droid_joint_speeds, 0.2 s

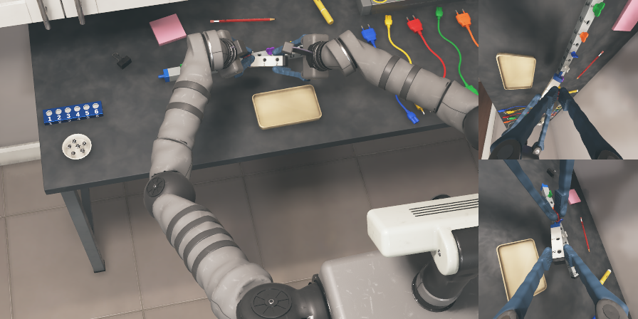R joints 67 13 -75 61 -135 52 -52, 760 28 122, 53 42 -74, 85 -17 51, 24. L joints 64 23 -58 59 -126 69 100, 769 111 151, 41 -46 -78, 91 17 37, 1. Camera -281 392 1720, 44 -12 -89, -22 -98 2

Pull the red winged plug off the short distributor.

[-0.21, -0.14, 0.23, -0.14, 0.47, -0.11, -0.10, 1.00, 0.00, 0.02, 0.00, 0.01, 0.01, 0.00, -0.01, 1.00]
